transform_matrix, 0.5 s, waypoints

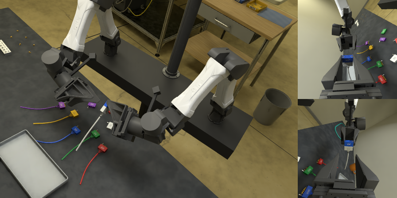R 450 -46 1005, 20 97 -14, 62 -1 79, 50. L 438 23 1019, 18 -97 -19, -62 5 -79, 31. Camera 922 369 1659, -65 -30 -70, -57 80 19
right matrix: -0.762 0.617 0.199 0.450 0.241 -0.015 0.970 -0.046 0.601 0.787 -0.138 1.005; gripper: 0.050
left matrix: -0.768 -0.617 0.175 0.438 -0.257 0.045 -0.965 0.023 0.587 -0.786 -0.193 1.019; gripper: 0.031

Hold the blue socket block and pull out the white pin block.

right matrix: -0.762 0.615 0.204 0.449 0.247 -0.015 0.969 -0.047 0.599 0.788 -0.141 1.005
left matrix: -0.766 -0.619 0.173 0.437 -0.230 0.013 -0.973 0.007 0.600 -0.785 -0.152 1.020; gripper: 0.026
